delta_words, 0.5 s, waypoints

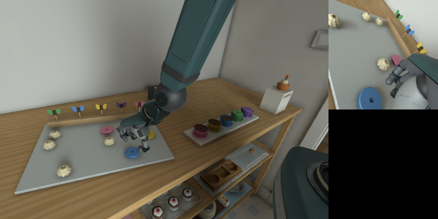R -74 354 408, 0 100 0, -81 0 59, 32, tips 15 15 109, 16 79 109, 6 43 74. Base. Camera 1213, 3 47 88, 100 -7 0

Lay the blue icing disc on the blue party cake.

R left 3 down 33 near 1 tipaway 0 open 1t500500500i500500500m500500500 B500500500
